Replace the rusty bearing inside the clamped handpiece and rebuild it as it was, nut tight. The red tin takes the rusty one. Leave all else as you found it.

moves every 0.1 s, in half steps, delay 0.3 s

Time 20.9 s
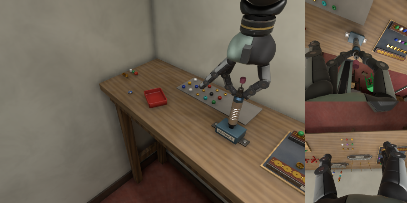C538 R607547231500600501433499574126t500425645i523574647m500574647r477574647e559450176 L549571349500600500588500453011t500515645i523410639m500487647r477410639e477477347

L496496500500388500500i500504502r500503502e507502493
L496498502500388500500e509498491
L496496500500390500500e505498493
L496496500500390500500i500502501r500501500e505500493
L496498500500388500500i500503501e505502493
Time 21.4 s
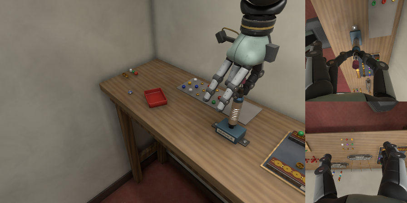C538 R607547231500600501433499574126t500425645i523574647m500574647r477574647e559451176 L549571349500600499583500555011t500515645i523414642m500486647r477413641e477480348

L496498500500388500500e505500493
L496496500500390500500i500503501r500503501e504502496
L496496500500388500500i500503501r500504502e506506495
L496498500498388500500e506506495
L496498500498388500500i500502501r500504502e504502496
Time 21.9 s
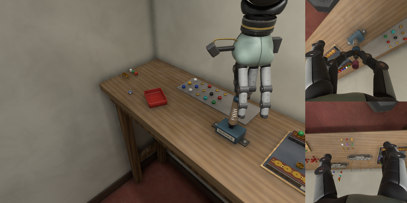C538 R607547231500600500433499574126t500425645i523574647m500574647r477574647e559451176 L549571349500600500493500600011t500515645i523419644m500486647r477416642e477480347

L496496498500388500500e504502496
L496496498500388500500e506504495
L496498498500388500500e507502493
L496496498500388500500e507504493
L496496498500390500500e506506495
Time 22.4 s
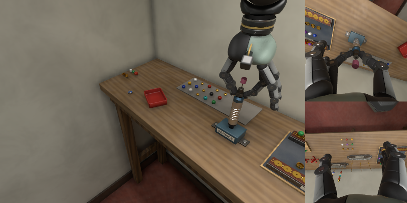C538 R607547231500600500433499574126t500425645i523574647m500574647r477574647e559451176 L549570349500600500410500544011t500515645i523422645m500486647r477421645e477480348

L496498500500412500500t500495498m500508497
L496498500500458500500t500499500m500501500e505500493
L496498498500518500500t500501500m500499500e505482487
L496496498500574500500
L496498500500606500500t500501500m500499500
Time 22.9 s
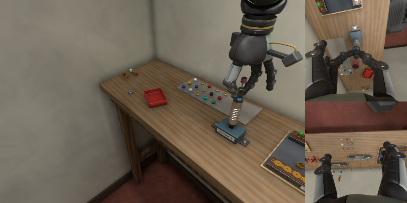C538 R607547231500600500433499574126t500425645i523574647m500574647r477574647e559450176 L549570349500600500414500449011t500516645i523422645m500486647r477421645e477481348

L496498500500614500500t500501500
L496498500500616500500t500505499i500498499m500496499r500498499
L496498498500616498500t500505499i500487493m500495499r500488493
L496500498500618498500i500483491r500484490e506472479
L496498500500618500500t500502500i500484490m500498500r500484490
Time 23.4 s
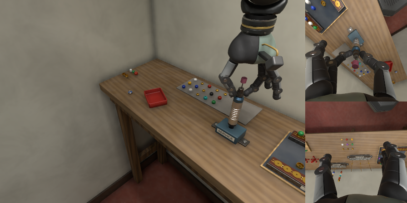C538 R607547231500600501433499574126t500425645i523574647m500574647r477574647e559451176 L549570349500600500401500511016t500518646i523422645m500484647r477421645e477475345

L496496500500616500500i500488491r500488492
L496498500500614500500i500495496r500492494
L496500500500614500500r500494495e506488483
L496498500500612498500e504500496
L496498500500612498500i500496497e504504500
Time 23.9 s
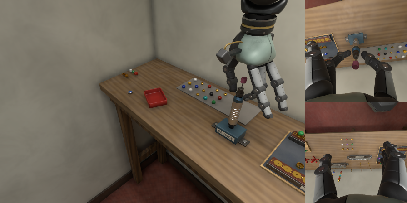C538 R607547231500600501433499574126t500425645i523574647m500574647r477574647e559451176 L549570349500600500465500594025t500522645i523405636m500479646r477404634e477467341

L496498500500612500500i500496496e506510499
L496498500500612500500i500496496r500499499
L498500498500612498500i500497497e505502493
L498498498500612498500e504506500
L496498500502612500500e504508500
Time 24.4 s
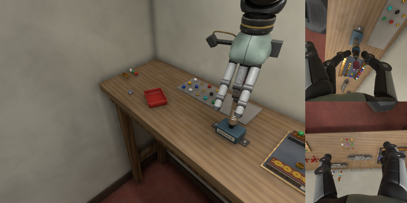C538 R607547231500600500433499574126t500425645i523574647m500574647r477574647e559450176 L549570349500600500565500576025t500522645i523400632m500480647r477398630e478465339

L496498500500614498500e506506497
L496500500500612500500e504506498
L496498500500610500500e504506498
L498498498500610498500e504504498
L498498498500612498500e504502496
